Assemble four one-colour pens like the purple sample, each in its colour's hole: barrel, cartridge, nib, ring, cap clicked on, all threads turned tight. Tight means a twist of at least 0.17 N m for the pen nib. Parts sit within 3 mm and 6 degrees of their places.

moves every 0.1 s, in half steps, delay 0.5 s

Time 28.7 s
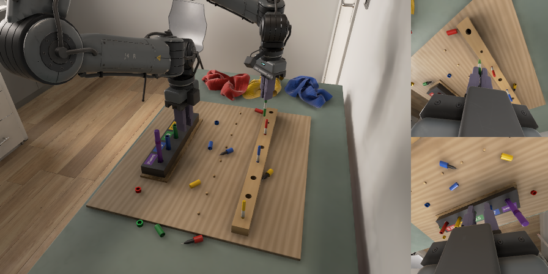C537 R483629432501600501444501417022e434543363 L543624469500600500548500412007e487551530

R564500390497552499500e532522549 L396482470501490502500
R563498392498550501500e545522544 L397482467501490502500
R554500405498546501500e552518532 L397484467498490501500
R548504420498540501500e550514512 L401486472498490501500
R536508442499528498500 L411488476501492502500e531504490
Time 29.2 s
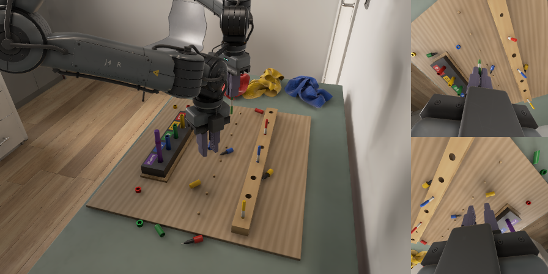C537 R500628403500600501412500453022e422544377 L514618461500600500557500418007e479548539

R522510464499516498500 L426494477501494502500e527506485
R507508483 L448502487498496501500e522506483
R505502494498502501500 L470506493498496501500e515504487
L486506496e502500493
R499500503
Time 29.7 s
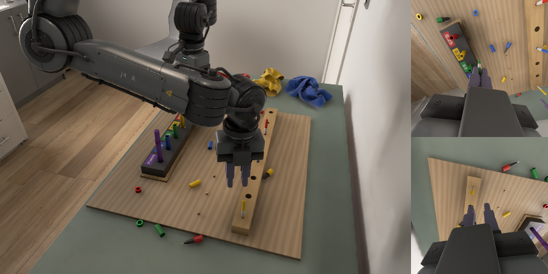C537 R515629376500600500400500497022e433550387 L486613453500600500565500424007e487548541

hold
R500500500
R500502500500496500500
R500510500500478500500 L502506499
R497518499500460500500 L503512501
